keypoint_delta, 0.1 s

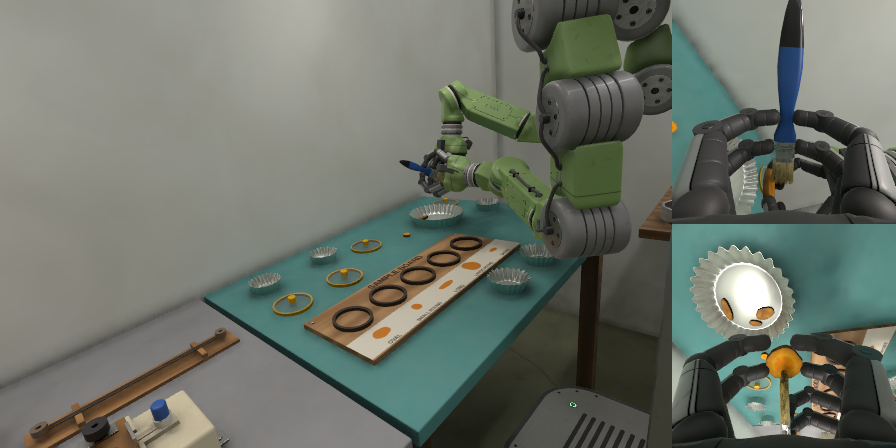R 292 287 1117, -17 98 -12, 58 0 -81, 18, tips 18 -20 128, 18 14 127, -18 26 131, -18 -24 131. L 219 225 1076, -59 0 81, 34 -90 25, 10, tips 18 15 130, 18 -11 130, -18 -18 130, -18 19 130. Base. Camera 413, -5 30 95, 99 15 0

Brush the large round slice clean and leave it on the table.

R500500500503500497498500504t500500500i500501500m500490496r500511496 L506503505497508497504490502t500495497i500511493m500508497r500490495 B500500500
